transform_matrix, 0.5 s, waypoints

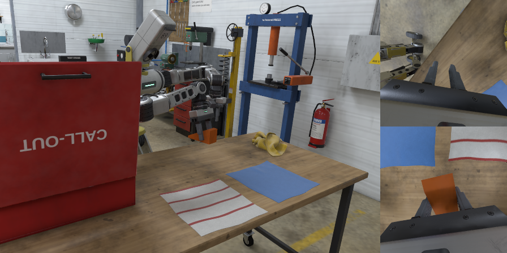R 477 -90 154, 30 -7 -95, -23 -97 0, 50. L 366 245 144, 0 0 -100, 100 0 0, 28. Base. Camera 999 -1259 573, -44 85 -28, 88 47 5
right matrix: 0.924 -0.234 0.301 0.477 -0.221 -0.972 -0.074 -0.090 0.310 0.002 -0.951 0.154; gripper: 0.050
left matrix: -0.003 1.000 0.000 0.366 1.000 0.003 -0.002 0.245 -0.002 0.000 -1.000 0.144; gripper: 0.028
base: 0.000 0.000 0.000

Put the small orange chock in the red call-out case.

right matrix: 0.905 -0.308 0.295 0.387 -0.291 -0.951 -0.100 -0.263 0.311 0.005 -0.950 0.171; gripper: 0.045
left matrix: -0.003 1.000 0.000 0.366 1.000 0.003 -0.001 0.245 -0.001 0.000 -1.000 0.144
